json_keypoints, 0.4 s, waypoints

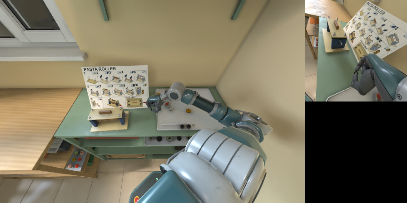R 397 -279 93, -5 22 -97, 98 18 -1, 4, tips 18 33 107, 18 58 108, 6 44 64, -10 42 58, -22 42 52. Base. Head -39 50. Camera 111 -54 618, 50 -40 -77, -63 -78 0
{"arm": {"points": [403.3, -306.1, 209.5, 385.3, -281.4, 92.9, 408.4, -277.0, 92.6], "thumb": [17.6, 32.8, 106.9], "index": [18.5, 58.1, 107.8], "middle": [6.3, 44.5, 64.4], "ring": [-10.4, 42.1, 57.8], "little": [-21.7, 41.5, 52.4]}, "base": [0.0, 0.0, 0.000], "head": [-0.680, 0.874]}

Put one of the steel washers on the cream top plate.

{"arm": {"points": [464.3, -210.4, 233.6, 439.1, -194.1, 117.0, 455.4, -182.5, 116.9], "thumb": [17.7, 36.2, 105.2], "index": [18.5, 54.3, 105.7], "middle": [6.3, 44.6, 64.4], "ring": [-10.6, 42.2, 57.7], "little": [-21.1, 40.7, 52.9]}, "base": [0.0, 0.1, 0.000]}
